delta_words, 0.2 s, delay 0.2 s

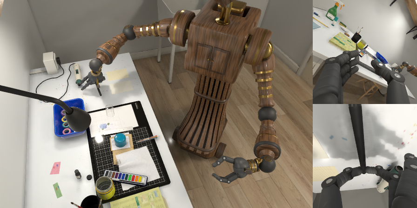R -408 1152 1286, -22 92 33, -91 -6 -42, 6, tips 0 -15 129, 23 94 136, 0 9 131, -23 90 139. L 275 1033 568, -99 4 -11, -12 -61 78, 29, tips 0 24 145, 23 -22 146, 0 -22 146, -23 -22 146. Camera 1186, 0 73 69, 100 0 0

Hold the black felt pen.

R right 35 up 35 near 69 tipnear 9 cw 1 tipright 1 close 6t500510494i500488507m500484490r500489506 L left 1 away 1 open 1t500500500i500500500m500500500r500500500
